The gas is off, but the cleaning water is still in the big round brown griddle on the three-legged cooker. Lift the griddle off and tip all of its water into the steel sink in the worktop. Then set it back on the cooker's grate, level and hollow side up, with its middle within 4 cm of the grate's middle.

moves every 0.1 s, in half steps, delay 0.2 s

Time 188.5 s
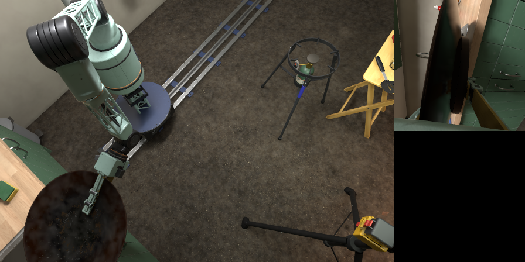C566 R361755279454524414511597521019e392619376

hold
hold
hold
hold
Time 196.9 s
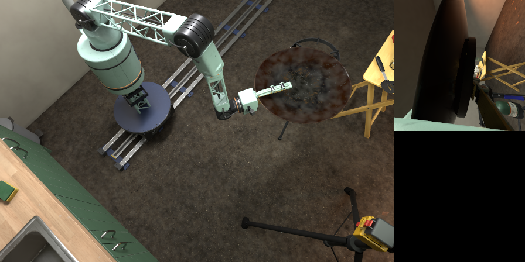C566 R593775432595487529513599503049e484675427

R566520633509480480500
R558516624512486479500
R549512611512488479500
R541510600511486481500
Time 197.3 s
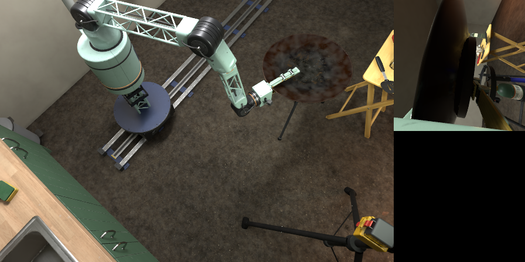C566 R608785460585488551511599505052e493688440

R532510584512484484500
R529508565511488485500
R524506546508500486500
R517502538509504489500
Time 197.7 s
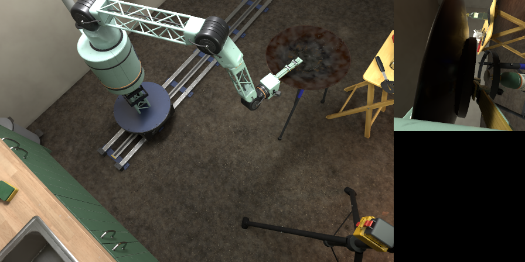C566 R616794481577491563508600505054e497698449

R512504530508498493500
R512508519507494495500
R512506507506494494500
R509506505505498496500
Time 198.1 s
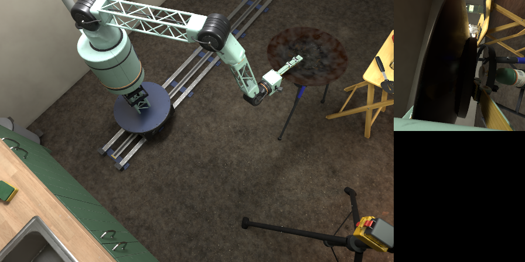C566 R618800487579498562502600500057e499696453

R507506504503502495500
R506506506504504493500
R505508507506502494500
R505522507507500495500
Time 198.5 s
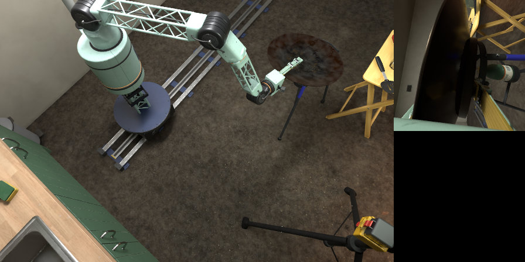C566 R620806487577511563492599492060e499693454

R504510505505500496500
R501502503505500496500
R497498501504500498500
R497500501504500498500
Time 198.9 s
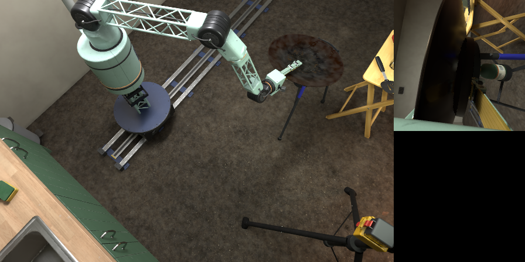C566 R621810488577516562488599490039e500695455

R497494501502500497500
R497492501
R500490500
hold
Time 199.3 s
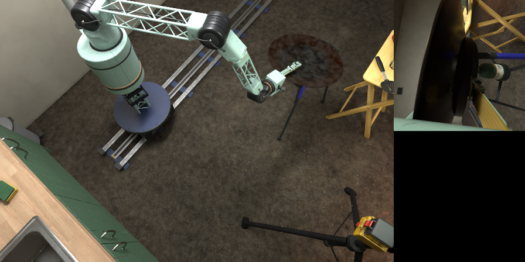C566 R621812488577517562487599489032e500695455

hold
R499496502504500493513
hold
hold
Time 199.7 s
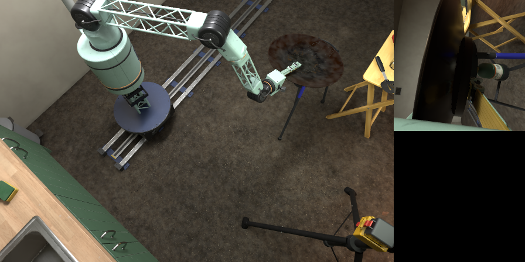C566 R621813488576518562486598489030e500696455

hold
R497506501501500498505
R492504498
R488504493500500500510
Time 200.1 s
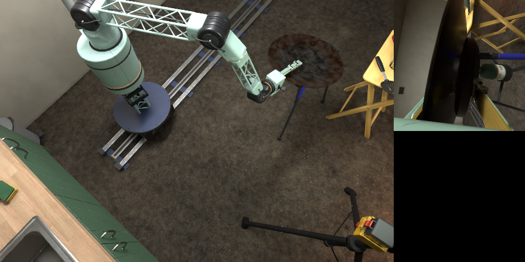C566 R621811488577514562489599491048e500697455

R483500486
R480494484500500500510
R468490475498500503500
R457486466497498505500
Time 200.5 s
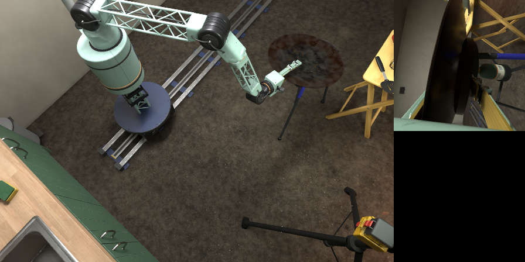C566 R618811486577514562489599491069e499696453

R449480457495498509500
R445478452491498511493
R443474455487498518500
R448476458484496520480
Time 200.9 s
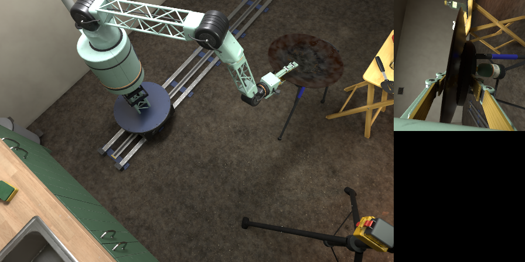C566 R610808479577519561485598488069e496684446

R464480470484496520500
R481490482486496520475
R489494491486496520500
R491496492487498518486
